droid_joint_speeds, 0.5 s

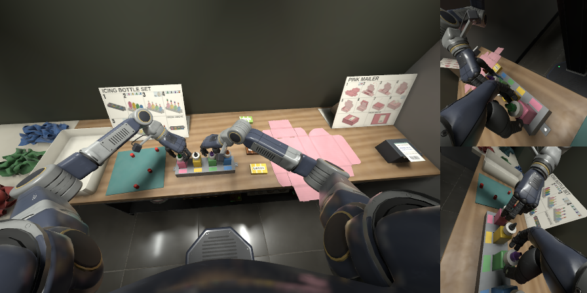R joints 31 49 -82 90 55 -59 -9, 473 10 116, -1 0 -100, 49 87 -1, 39, tips 15 20 124, 24 73 125, 6 74 125, -10 40 66, -22 39 59. L joints 44 64 -87 70 101 -80 -87, 473 159 115, 0 1 -100, 31 95 1, 41, tips 14 -19 124, 24 -76 126, 6 -74 125, -10 -41 60, -22 -41 54. Torso joints 719. Base. Camera 106 -4 709, 57 -4 -82, -7 -100 0

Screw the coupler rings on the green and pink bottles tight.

[0.00, 0.00, 0.00, 0.00, 0.00, 0.00, 0.00, 0.59, 0.000, 0.000, 0.000, 0.000, 0.000, 0.000, 0.000, 0.000, 0.000, 0.000, 0.000, 0.000, 0.000, 0.000, 0.000, 0.01, 0.00, 0.00, 0.01, -0.01, 0.01, 0.02, 0.59, 0.000, 0.000, 0.000, 0.000, 0.002, -0.002, 0.000, 0.003, 0.001, 0.000, 0.004, 0.010, 0.001, 0.003, 0.010, 0.000, 0.000, 0.000, 0.000]
